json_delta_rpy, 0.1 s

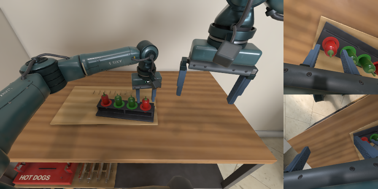R 387 -66 273, 0 0 -100, 0 100 0, 110. L 517 109 101, -1 0 -100, -36 93 0, 52. Base. Camera 112 21 478, 74 19 -65, 25 -97 0

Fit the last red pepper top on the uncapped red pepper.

{"left": {"position": {"x": 0.9, "y": 0.5, "z": 16.6}}}
